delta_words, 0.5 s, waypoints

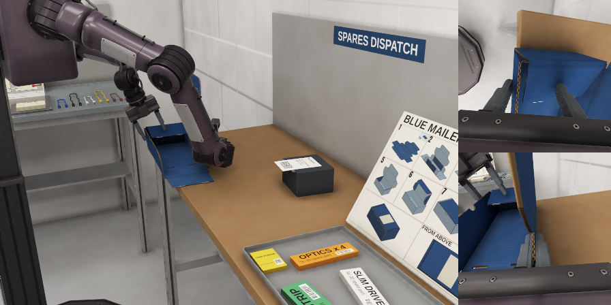R -108 545 1556, -34 24 91, 94 4 34, 3. L -284 527 1702, 34 93 11, 87 -36 33, 66. Base. Camera 1447, -1 34 94, 100 3 0

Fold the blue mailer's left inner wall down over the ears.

R left 1 down 2 tipaway 0 close 3 L down 3 tipaway 0 close 1 B500500500
